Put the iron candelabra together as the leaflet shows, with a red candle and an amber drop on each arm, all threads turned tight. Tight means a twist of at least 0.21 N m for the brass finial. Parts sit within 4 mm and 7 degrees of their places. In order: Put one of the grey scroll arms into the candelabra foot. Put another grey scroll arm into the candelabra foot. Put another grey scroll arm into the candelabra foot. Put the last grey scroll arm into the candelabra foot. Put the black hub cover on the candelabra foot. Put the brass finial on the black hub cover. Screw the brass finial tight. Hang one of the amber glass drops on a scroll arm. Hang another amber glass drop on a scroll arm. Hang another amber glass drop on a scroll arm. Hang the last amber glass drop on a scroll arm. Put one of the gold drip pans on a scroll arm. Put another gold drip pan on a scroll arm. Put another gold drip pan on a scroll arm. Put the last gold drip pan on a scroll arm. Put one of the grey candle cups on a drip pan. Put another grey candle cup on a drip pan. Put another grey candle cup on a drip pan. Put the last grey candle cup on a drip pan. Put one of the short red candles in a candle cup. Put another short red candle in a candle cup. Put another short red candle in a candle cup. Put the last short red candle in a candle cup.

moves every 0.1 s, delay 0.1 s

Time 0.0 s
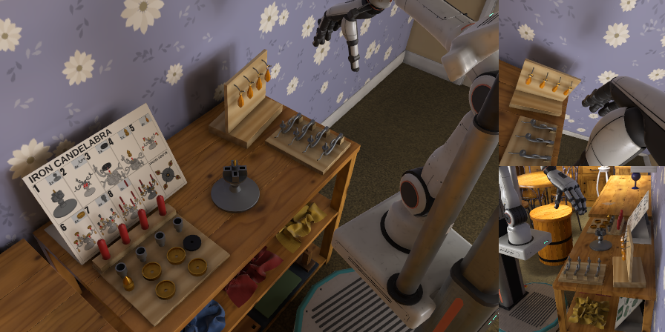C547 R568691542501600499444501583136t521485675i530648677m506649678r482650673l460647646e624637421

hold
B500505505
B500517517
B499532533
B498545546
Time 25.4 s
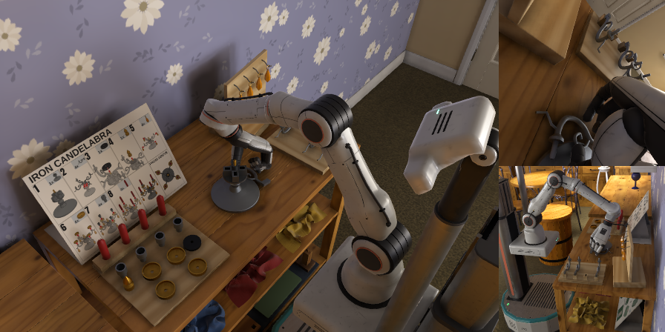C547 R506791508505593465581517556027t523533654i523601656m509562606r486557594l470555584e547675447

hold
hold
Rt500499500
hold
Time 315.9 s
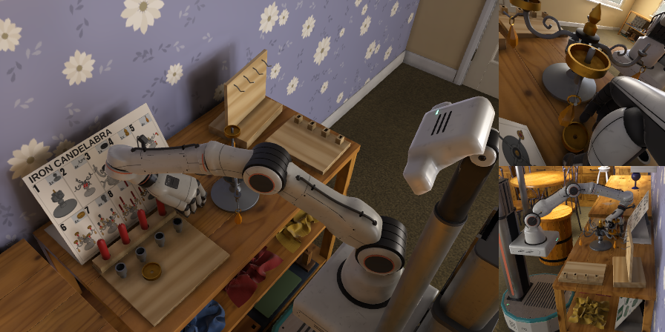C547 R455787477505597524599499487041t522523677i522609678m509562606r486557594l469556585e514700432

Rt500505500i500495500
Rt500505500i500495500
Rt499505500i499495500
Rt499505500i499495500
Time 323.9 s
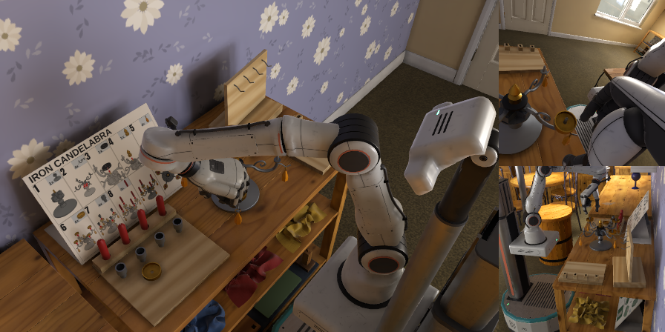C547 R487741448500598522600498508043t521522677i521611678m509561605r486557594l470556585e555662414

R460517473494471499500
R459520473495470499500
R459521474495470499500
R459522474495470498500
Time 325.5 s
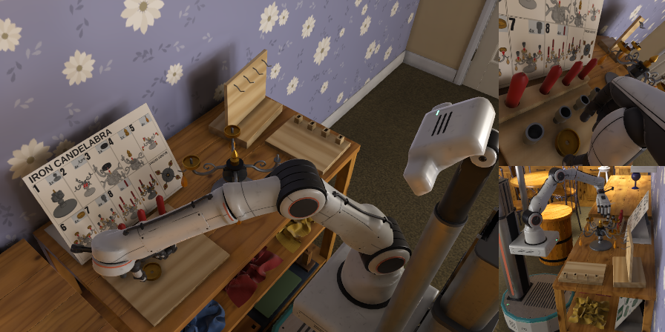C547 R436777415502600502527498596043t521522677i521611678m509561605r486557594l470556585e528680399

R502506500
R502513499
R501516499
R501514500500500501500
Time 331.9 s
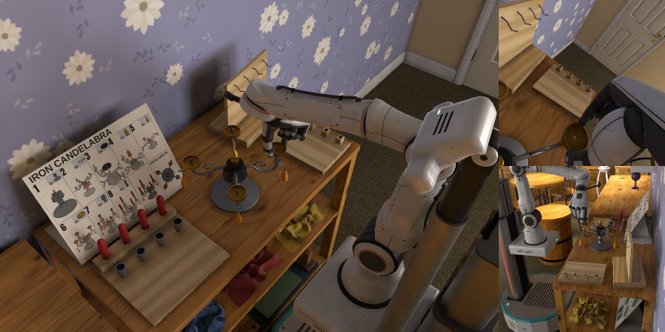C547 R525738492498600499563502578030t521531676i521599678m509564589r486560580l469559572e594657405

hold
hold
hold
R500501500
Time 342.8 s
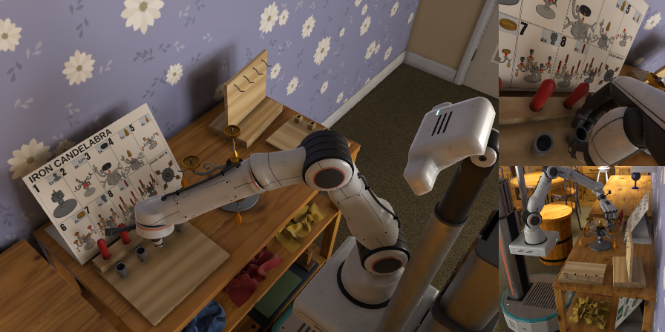C547 R440780438501600500485500599019t521546676i534586678m509587678r486557587l470557578e542669408

Rr500501496l500501497
hold
R502498500r500501497l500501497
R502497500r499502498
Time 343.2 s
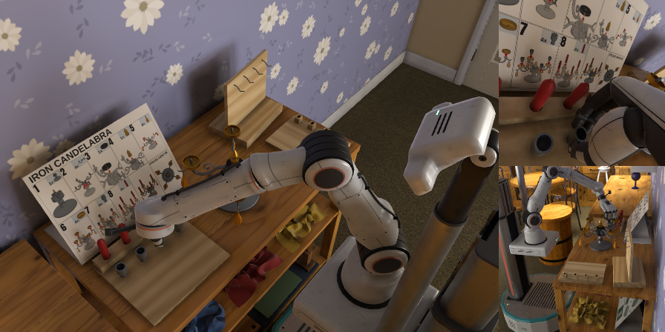C547 R440780438501600500485500599019t521546676i534586678m509587678r486558583l469559575e542669408

hold
hold
Rt502512497r500502499
R501498500
R501490500
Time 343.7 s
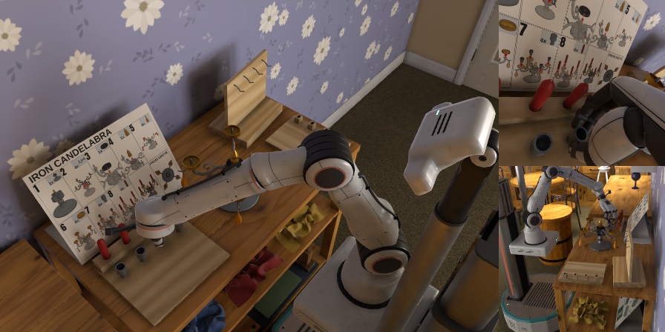C547 R440779438501600500485500599019t521546677i534586678m509587678r486560580l469559572e542669408

R502479502
R505467509500503500500
R508459517500508500500
R511456526500512500500
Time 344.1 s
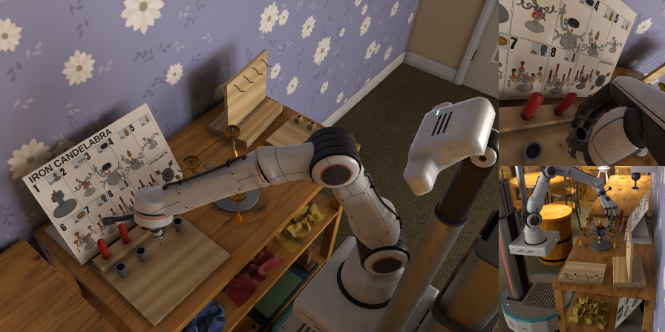C547 R441769441501600501489500599019t522546677i534586678m509587678r486561580l469559572e545667409

R514457533500515499500
R516459538500517499500
R517460541501518499500
R518463543501518499500
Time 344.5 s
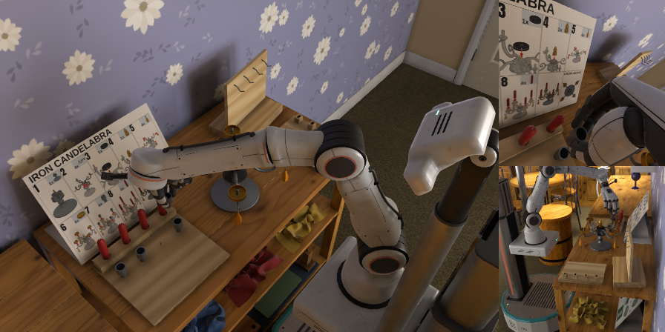C547 R446753453501600500508500600019t522546677i534586678m509587678r486561580l469559572e549665412

R519465544501519499500
R519468546501520498500
R519473546501520498500
R517484541501518498500
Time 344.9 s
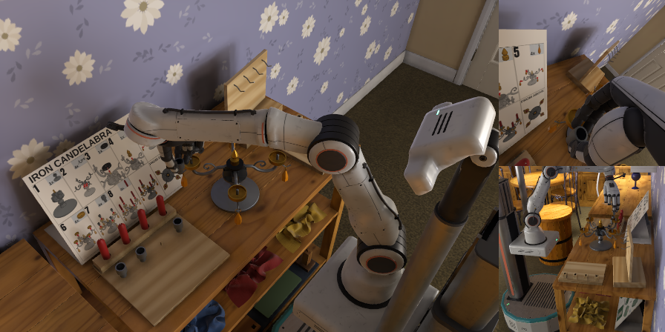C547 R455736474502600500540499592019t522546677i534586678m509587678r486561580l469559572e547667418

R515493534501515499500
R510503522501510499500
R506509511501505499500
R503507504
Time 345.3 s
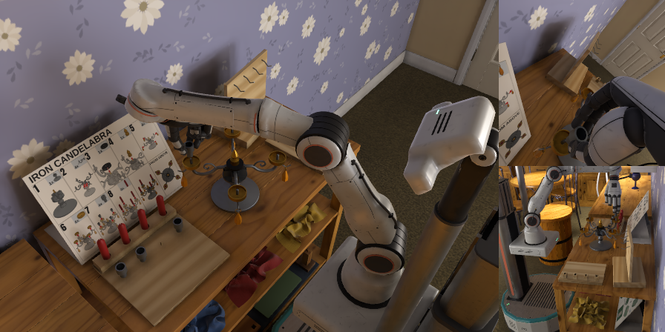C547 R460734486503600500557498582019t522546677i534586678m509587678r486561580l469559572e542670424

hold
R501499500500500500500
hold
hold
R501500500
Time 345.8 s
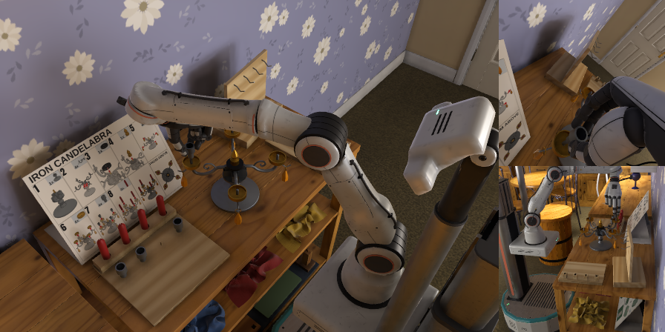C547 R460736487504600500557498582019t522546677i534586678m509587678r486561580l469559572e542671425

R501502500501500500500
R501504500
R501503499
R501502499
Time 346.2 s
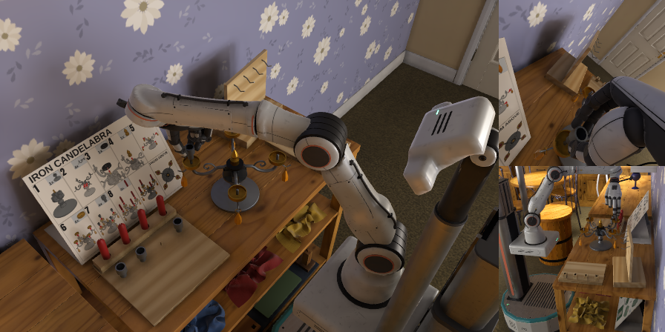C547 R460737487504600501557497582019t522546677i534586678m509587678r486561580l469559572e541671424

R501502500
R502503501
R502503500
R502503500500500500500
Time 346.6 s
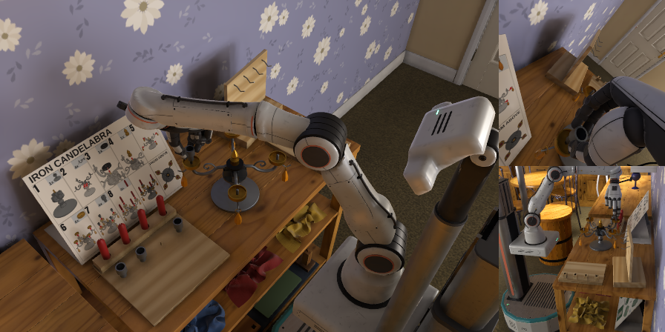C547 R460739487504600501557497582019t522546677i534586678m509587678r486561580l469559572e541671424

R501503500
R501504500
R502504500
R502503500
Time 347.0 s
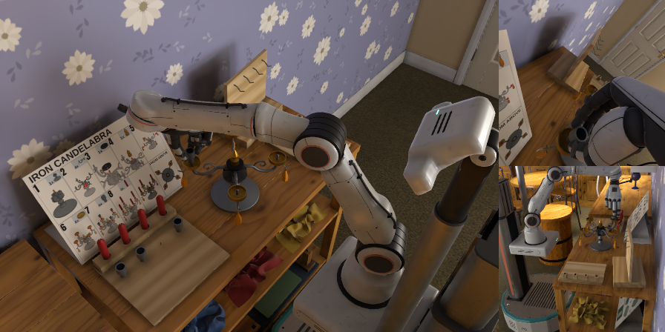C547 R460741487504600501557497582019t522546677i534586678m509587678r486561580l469559572e541671425

R502503500
hold
hold
hold
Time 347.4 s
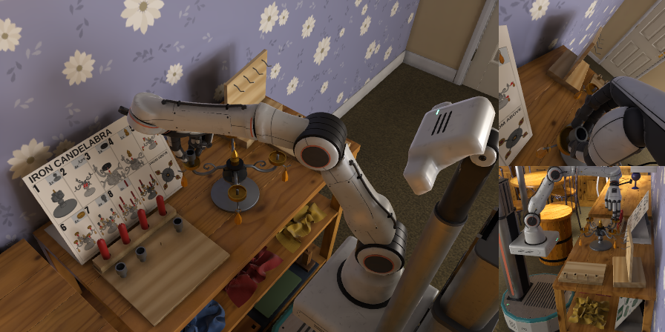C547 R460743487504600501557497582019t522546677i534586678m509587678r486561580l469559572e541671424

Rt500506498i500497499m500497499
Rt499500500i500499500m500499500
Rt500499500i500501500m500501500
Rt500499500i500502500m500502500
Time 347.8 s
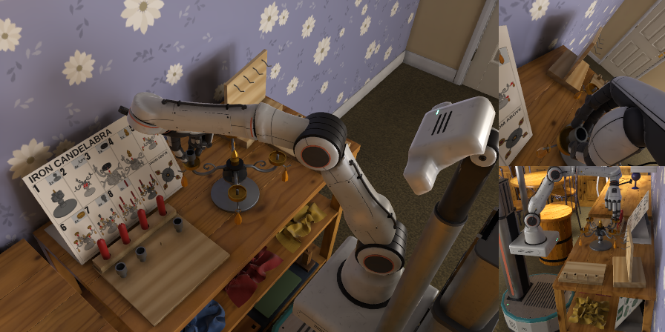C547 R460743487504600501557497582021t521544677i534587678m509587678r486561580l469559572e541671424

Rt501499500i500503500m500503500
Rt500498500i500503500m500503500
Rt500493500i500508500m500507500r500497504l501497503
Rr500496505l501496505
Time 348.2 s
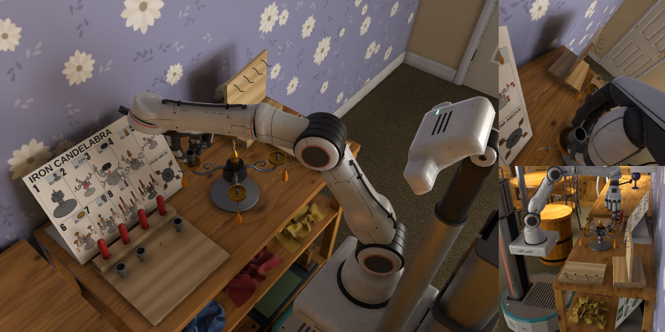C547 R460743487504600501557497582027t521542677i534590678m509591678r486561580l469559572e541671424

Rt500496500r500497509l501498508
Rr500499507l501499506
Rr500500506l501500505
Rr500500503
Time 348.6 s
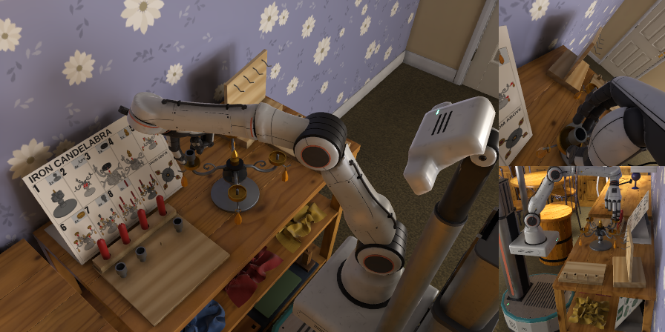C547 R460743487504600501557497582038t521537677i534596678m509596678r486557590l470556581e541671424

R501495500r500500503l500500503
R501486500
R503479499r500500502
R506478496500501500500
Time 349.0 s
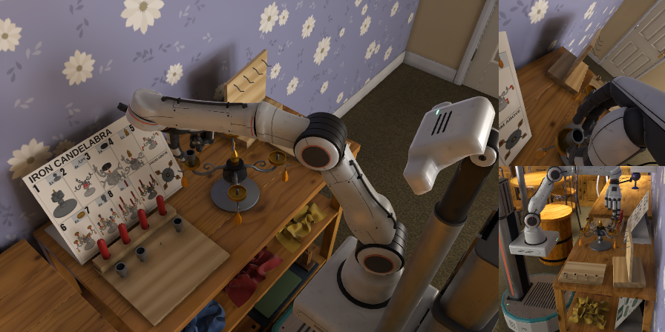C547 R460740487504600501557497582038t521536677i534596678m509596678r486557593l469555584e541671424

R511485487500504500500
R518495475500508500500
R521507464500512501500
R519519457499516501500
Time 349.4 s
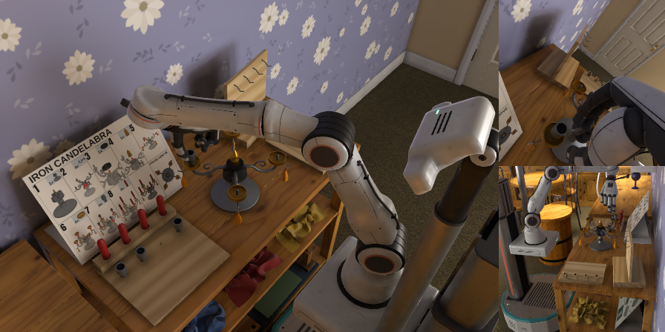C547 R464734481504600501562497578038t521536677i534596678m509596678r486557594l469555585e545668422

R511529454499519500500
R500536458499520500500
R488541463499520500500
R478541471499519500500
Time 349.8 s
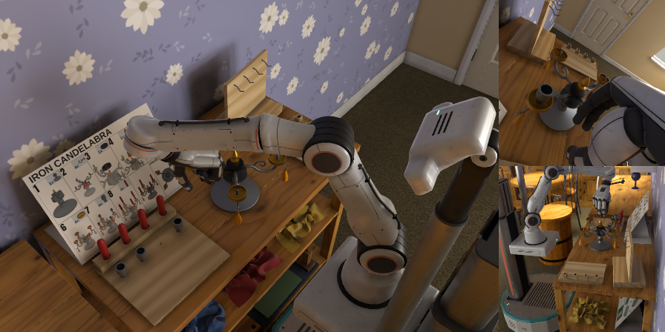C547 R467748460501600501583498556038t521536677i534596678m509596678r486557594l469555585e544668418

R473539479498516500500
R471535487498513501500
R475529493499510501500
R482521497499506501500
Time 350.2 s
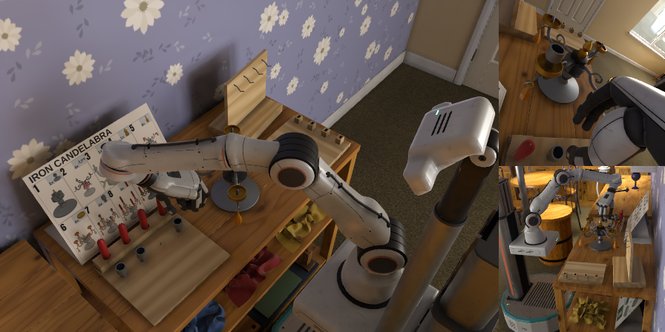C547 R455764452502600501593498536038t521536677i534596678m509596678r486557594l469555585e527680419

R490512499
R497504500
hold
R501499500500501501500
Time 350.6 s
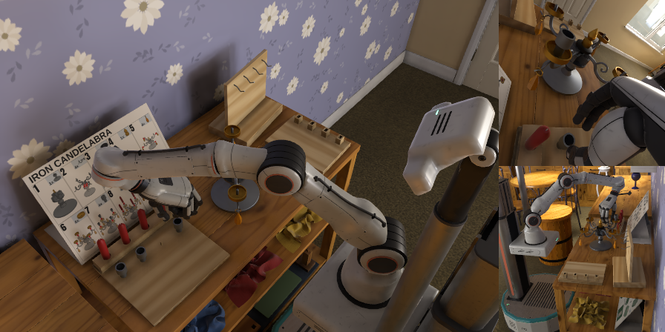C547 R451768451502600500595499532038t521536677i534596678m509596678r486557594l469555585e521687420

hold
hold
R501507501
R502514501
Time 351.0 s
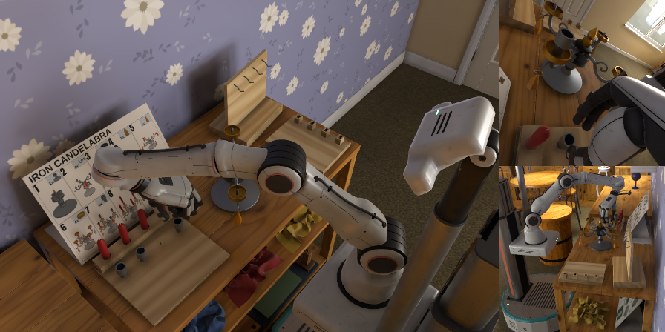C547 R451769451501600500595499532038t521536677i534596678m509596678r486557594l469555585e521687420

R502518500
R501517500
R501515500
R502511500
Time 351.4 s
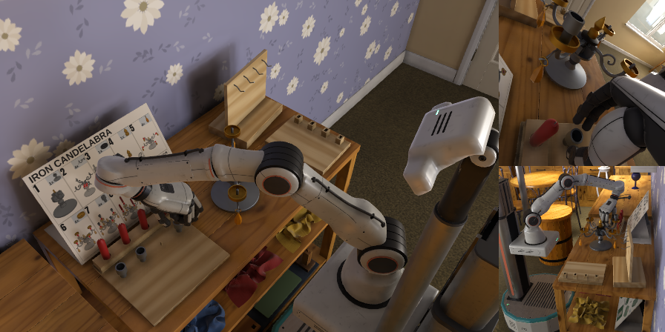C547 R451777451501600500595499532038t521536677i534596678m509596678r486557594l469555585e520688420

R502506500
R501501500
hold
Rt500504500i499496500m500496500
Rt500506500i499494500m500494500
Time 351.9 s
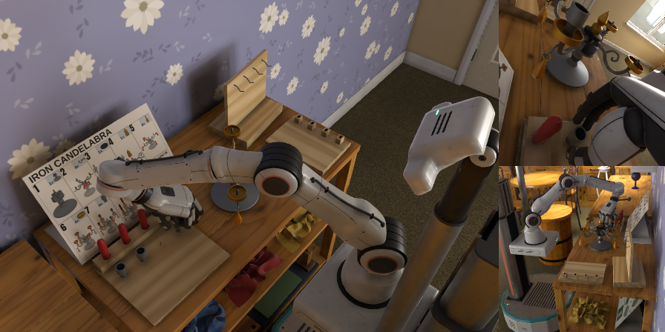C547 R451779451501600500595499532038t521537677i534596678m509596678r486557594l469555585e520689420

Rt500506500i500494500m500494500
Rt500505500i500494500m500494500
Rt500505500i500494500m500494500
Rt500501500i500494500m500494500
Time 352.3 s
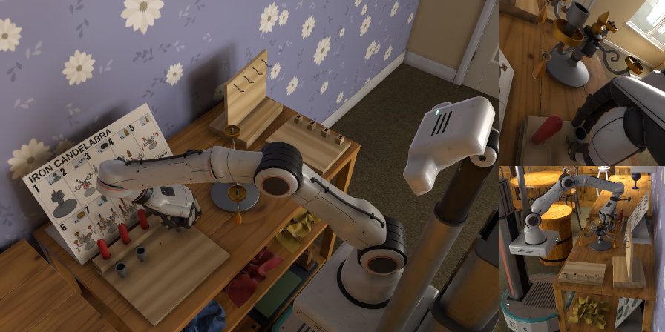C547 R451779451501600500595499532025t521543677i534589678m509589678r486557594l469555585e520689420

Rt500503499i500497499m500498499
Rt501508498i499496498m500497498r500500498l501500498
Rt501513496i499495498m499496497r500500496l501501496
Rt502514496i499494498m499495498r500500496
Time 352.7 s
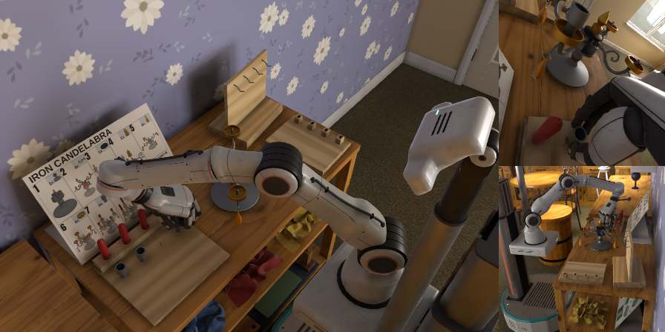C547 R451779451501600500595499532021t521544677i534587678m509586678r486557593l470555583e520689420

Ri499493498m500495498r500500496l501501496
Ri498492498r500500496l501501497
Rt501512497r500500496l501501497
Rr500501496l500501497
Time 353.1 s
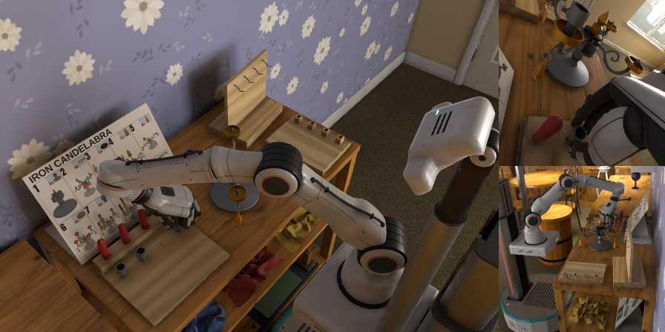C547 R451779451501600500595499532020t521545676i534588679m509586678r486557587l470557578e520689420

hold
R501497500r499501496l500501497
R501489500
R502479502500500501500r499501497l500501497
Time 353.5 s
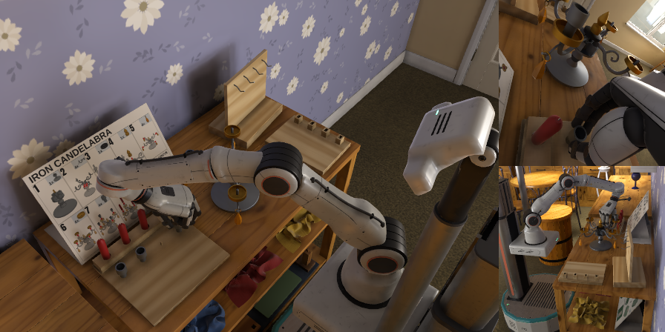C547 R451779451501600500595499532020t521545676i534587679m509586678r486558583l470558575e520689420

R505465506499499502500
R508454511498498504500r500502498
R512447518498497506500
R516447524498496507500
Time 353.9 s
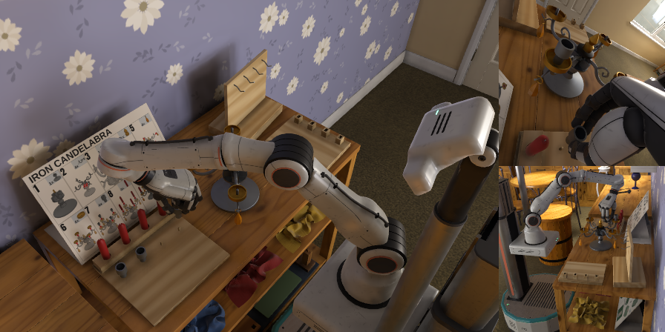C547 R453762455496600498594504534020t521545676i534587679m509586678r486559580l469559573e525683421

R518449529497495507500
R519452531497494506500
R520455535498494505500
R522458537498493505500
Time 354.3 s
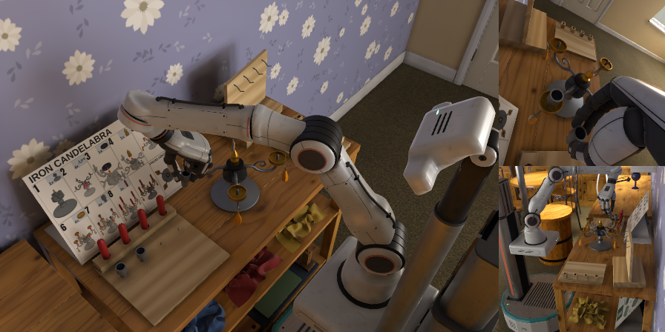C547 R460740467486599493590516541020t521545676i534587679m509586678r486560580l469559572e539672424

R523461541498493504500
R525464543499493502500
R525470546500492501500
R526475548501491499500
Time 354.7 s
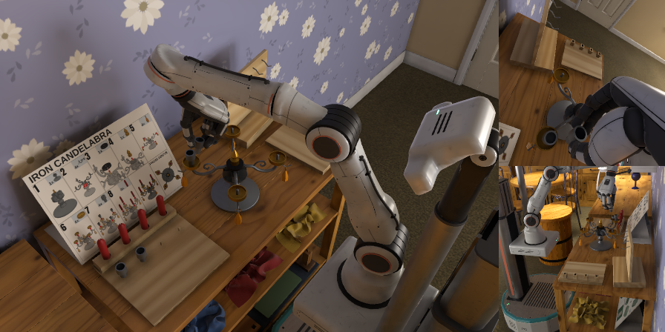C547 R470724485482598487584522550020t521545676i534587679m509586678r486560580l469559572e548668427

R527484549502491497500
R527493550504491496500
R526506549506491494500
R524518545508491492500
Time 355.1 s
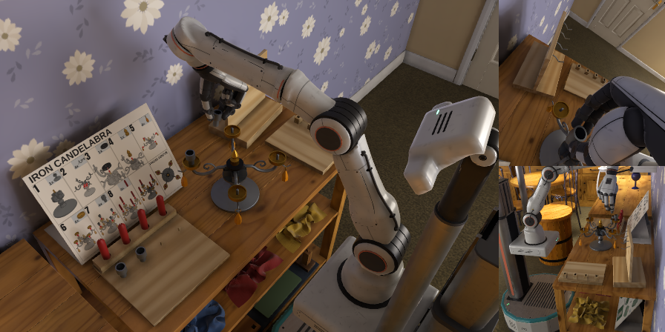C547 R482719507488598487577517562020t521545676i534587679m509586678r486560580l469559572e551667433

R519529537508493492500
R514535526507495493500
R508532513506497496500
R503523504
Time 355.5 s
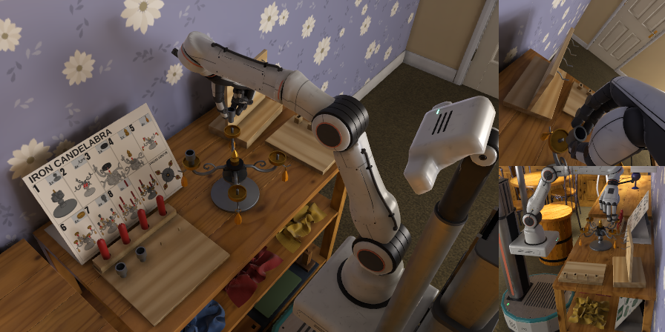C547 R490730521500600494571505570020t521545676i534587679m509586678r486560580l469559572e553668436

R501511500
R500504499
hold
hold
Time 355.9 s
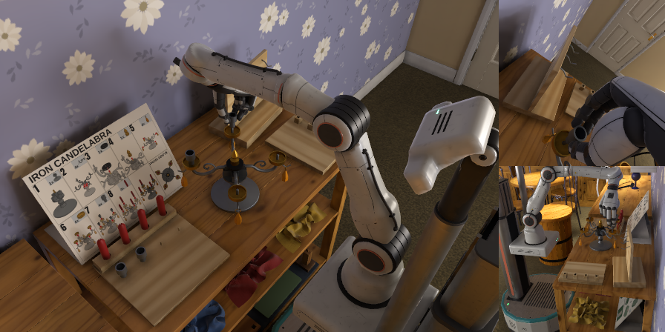C547 R490736523501600497570502571020t521545676i534587679m509586678r486560580l469559572e553667435

Rt502512497i499491497r500501499
hold
hold
hold
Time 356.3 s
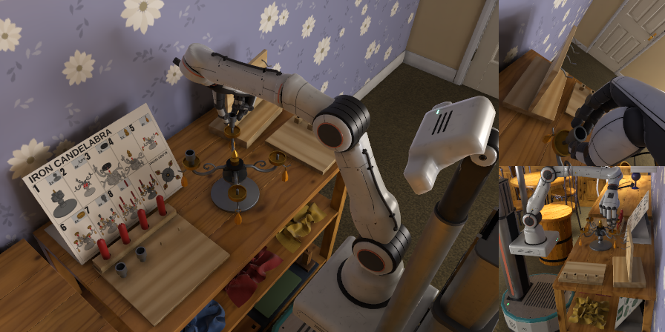C547 R490736523501600497570501571020t521545676i534587678m509585678r486561579l469559572e553667435

hold
R501501499501500499500
R501503498
R500503498502500500500
R501502499
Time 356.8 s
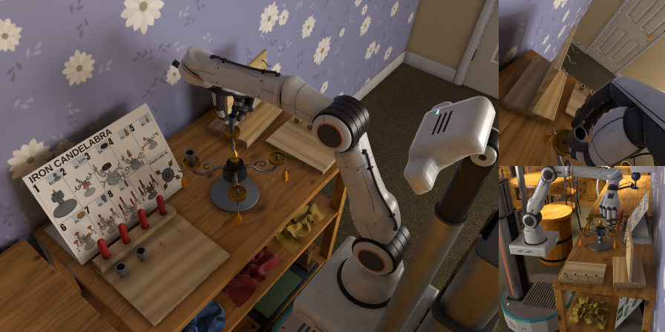C547 R490737522502600498570500571020t521545676i534587678m509585678r486561579l469559572e553667435

R502502499
R501503500
R501503500
R501504500
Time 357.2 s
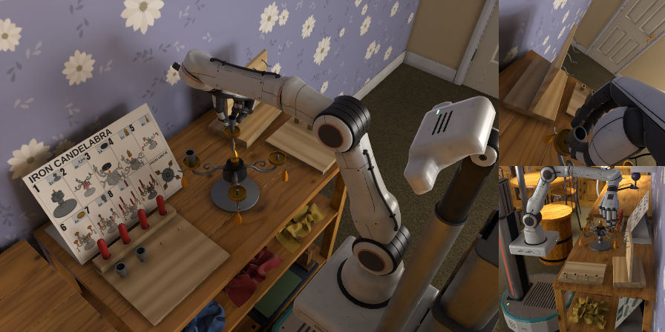C547 R490739522501600500570499571020t521545676i534587678m509585678r486561579l469559572e553667434

R501504499
R501505499
R501505499
R501504500
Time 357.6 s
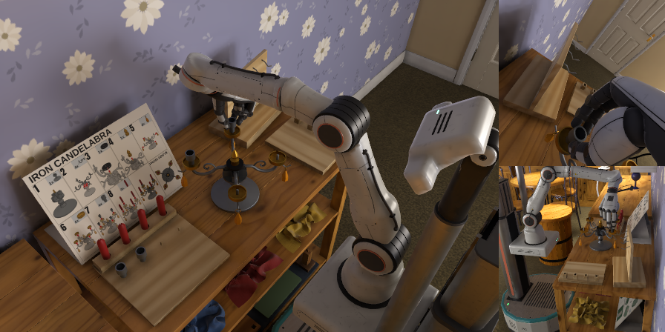C547 R490742522501600500570499571020t521545676i534587678m509585678r486561579l469559572e553667435

R501503500
hold
hold
hold
Rt501507499i499496499m500498500
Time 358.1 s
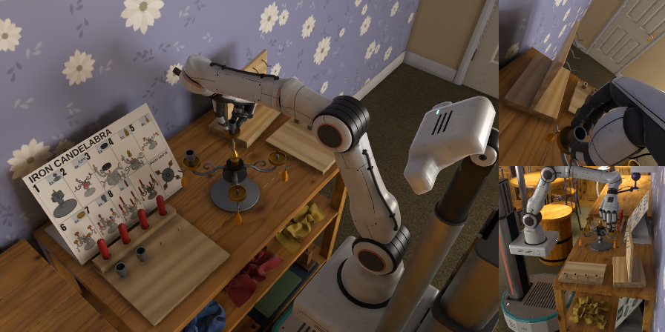C547 R490743522501600500570499571020t521545676i534587678m509585678r486561579l469559572e553667435

Rt500501500i500499500m500499500
Rt500499500i500501500m500501500
Rt500499500i500502500m500502500
Rt500498500i500502500m500503500
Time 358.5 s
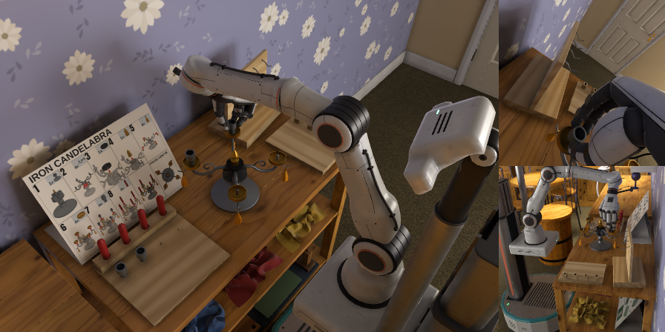C547 R490743522501600500570499571023t521543677i535588679m509587678r486561579l469559572e553667435

Rt500498500i500503500m500503500
Rt500493500i500507500m500508500r500500504l501498504
Rt501495500i499506500r500498505l500498504
Rr500497510l501498508
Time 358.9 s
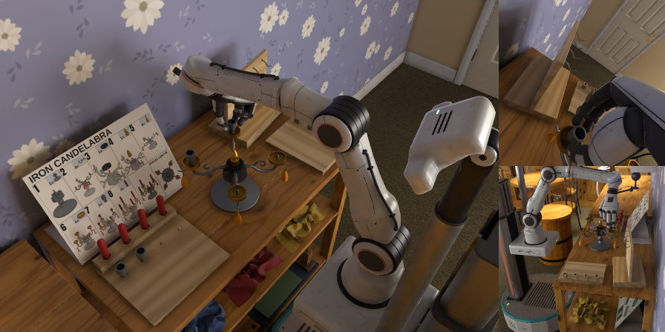C547 R490743522501600500570499571030t521540677i535592679m509591678r486560580l469559573e553667435

Rl501498506
Rr499500505l500500504
Rr500500503l500500502
R501494499r500500503l500500503
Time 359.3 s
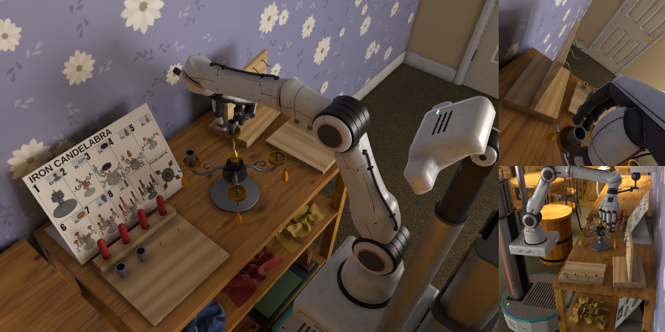C547 R490743522501600500570499571038t521537677i534596679m509596678r486558590l469556582e553667435

R501484499
R499474497500499500500r500500502
R496468491500498500500l501500501
R488469479500495500500
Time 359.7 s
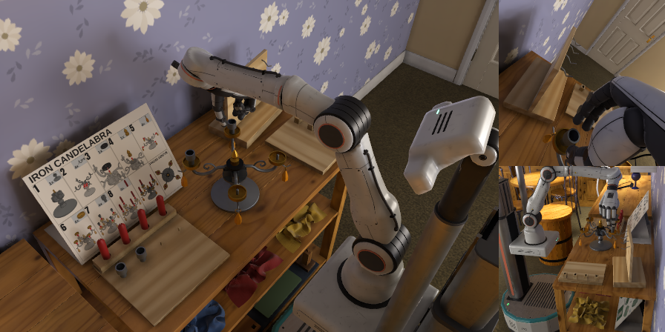C547 R489735521501600500570499572038t521537677i534596679m509596678r486558594l469556584e553667434

R478476464500490500500
R472486453500487500500
R469495449500486500500
R468502448499486500500
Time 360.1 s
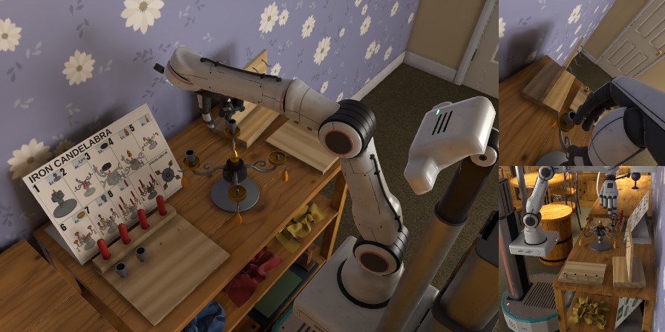C547 R481726508501600500560499580038t521537677i534596679m509596678r486558594l470556585e555665428

R468506446499485500500
R469509447499485501500
R469512448499486501500
R469515448499486501500
